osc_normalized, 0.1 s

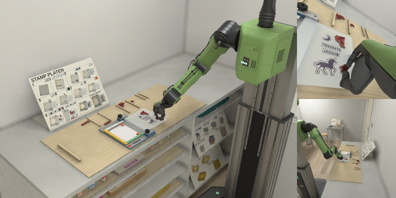R 232 -439 28, 1 -1 -100, -27 -96 1, 4, tips 18 33 107, 19 59 108, 7 45 64, -10 43 58. Base. Camera 1393 712 1067, -60 -64 -49, -74 68 2

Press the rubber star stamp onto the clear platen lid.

[-0.002, -0.001, -0.004, 0.000, 0.000, 0.000, 1.00, 0.000, 0.000, 0.000, 0.000, 0.000, 0.000, 0.000, 0.000, 0.000, 0.000, 0.000, 0.000, 0.000, 0.000, 0.000]
